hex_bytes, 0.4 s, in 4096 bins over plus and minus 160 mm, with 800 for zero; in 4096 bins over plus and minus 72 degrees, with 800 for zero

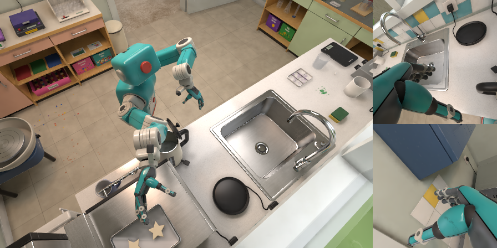R -55 467 60, 69 1 -73, -72 11 -68, 63, tips 10 -8 81, 14 70 82, 3 70 83, -8 70 80, -19 69 68. L 31 738 515, -20 96 -18, -95 -15 26, 63, tips 10 8 81, 14 -69 82, 3 -70 83, -8 -70 80, -19 -69 68. Camera 1065, 1 87 49, 100 -1 0

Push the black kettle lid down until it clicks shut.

7FD8058068008008000008008008008008008008008008008008008008008008009BFA11A8870F93D86B000800800800800800800800800800800800800800800800
